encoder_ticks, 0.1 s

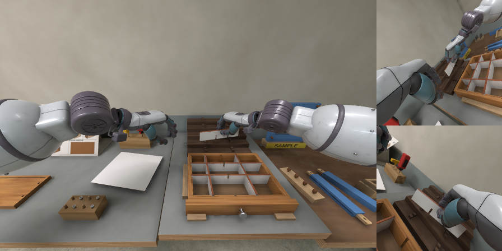R joints 122 68 -83 118 53 -44 44, 790 -240 129, 35 13 -93, 86 34 37, 0, tips 27 72 142, 30 91 156, 5 84 156. L joints 123 56 -78 125 67 -44 32, 695 39 176, 26 -29 -92, -62 68 -39, 19, tips 23 -53 151, 30 -96 155, 6 -90 155. Torso joints 288. Camera 267 -9 448, 89 -9 -44, -10 -100 0
3433,2821,1104,3393,2656,1542,2546,0,27,72,142,30,91,156,5,84,156,3446,2689,1158,3474,2806,1548,2412,19,23,-53,151,30,-96,155,6,-90,155,288

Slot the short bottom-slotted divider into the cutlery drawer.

3445,2853,1086,3388,2821,1625,2354,0,27,83,135,30,82,155,6,76,153,3446,2689,1158,3474,2806,1548,2412,19,23,-53,151,30,-96,155,6,-90,155,288
